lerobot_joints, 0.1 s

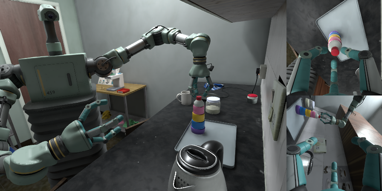R joints 51 3 -53 75 -61 62 96, 458 218 260, -28 93 22, 28 -14 95, 99, tips 0 -58 146, 50 29 146, -49 29 147. L joints 19 116 -38 90 -91 89 3, 275 658 216, 0 0 -100, 71 70 0, 39, tips 0 28 146, 24 -13 146, -23 -14 146. Torso joints 390. Base. Camera 916 202 469, -92 24 -31, 28 96 -8
{"right_j1.pos": 51.1, "right_j2.pos": 2.7, "right_j3.pos": -53.1, "right_j4.pos": 75.0, "right_j5.pos": -60.5, "right_j6.pos": 62.2, "right_j7.pos": 95.8, "right_grip.pos": 70, "right_thumb_x.pos": 0.0, "right_thumb_y.pos": -57.8, "right_thumb_z.pos": 146.2, "right_index_x.pos": 50.4, "right_index_y.pos": 29.0, "right_index_z.pos": 146.4, "right_middle_x.pos": -49.5, "right_middle_y.pos": 28.5, "right_middle_z.pos": 146.9, "left_j1.pos": 19.0, "left_j2.pos": 115.8, "left_j3.pos": -37.6, "left_j4.pos": 90.4, "left_j5.pos": -91.2, "left_j6.pos": 88.6, "left_j7.pos": 3.0, "left_grip.pos": 27, "left_thumb_x.pos": 0.0, "left_thumb_y.pos": 28.0, "left_thumb_z.pos": 145.8, "left_index_x.pos": 23.6, "left_index_y.pos": -13.4, "left_index_z.pos": 145.8, "left_middle_x.pos": -23.2, "left_middle_y.pos": -14.1, "left_middle_z.pos": 145.8, "t1.pos": 389.7, "forward.pos": 0.0, "left.pos": 0.0, "turn_left.pos": 0.0}

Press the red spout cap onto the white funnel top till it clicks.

{"right_j1.pos": 51.0, "right_j2.pos": 2.7, "right_j3.pos": -53.1, "right_j4.pos": 75.0, "right_j5.pos": -60.5, "right_j6.pos": 62.3, "right_j7.pos": 95.6, "right_grip.pos": 70, "right_thumb_x.pos": 0.0, "right_thumb_y.pos": -58.2, "right_thumb_z.pos": 146.3, "right_index_x.pos": 50.7, "right_index_y.pos": 29.3, "right_index_z.pos": 146.1, "right_middle_x.pos": -49.9, "right_middle_y.pos": 28.6, "right_middle_z.pos": 146.9, "left_j1.pos": 27.2, "left_j2.pos": 121.4, "left_j3.pos": -43.4, "left_j4.pos": 99.0, "left_j5.pos": -90.1, "left_j6.pos": 88.8, "left_j7.pos": 5.3, "left_grip.pos": 33, "left_thumb_x.pos": 0.0, "left_thumb_y.pos": 31.1, "left_thumb_z.pos": 146.2, "left_index_x.pos": 27.0, "left_index_y.pos": -15.3, "left_index_z.pos": 145.8, "left_middle_x.pos": -27.0, "left_middle_y.pos": -16.0, "left_middle_z.pos": 146.0, "t1.pos": 390.9, "forward.pos": 0.1, "left.pos": -0.1, "turn_left.pos": 0.0}
